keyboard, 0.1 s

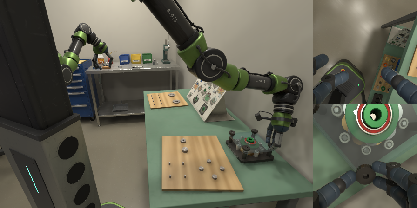R 461 438 552, 4 99 10, 41 -11 91, 21, tips 0 -20 145, 12 18 147, -12 18 146. L -349 208 1110, 5 98 17, 96 -10 28, 57, tips 0 31 145, 12 -57 147, -12 -29 147. Base. Camera 515, -1 41 91, 100 3 0

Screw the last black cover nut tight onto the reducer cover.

R> r1 q11 z4 thumb 0 -2 0 index 0 1 0 middle 0 2 0
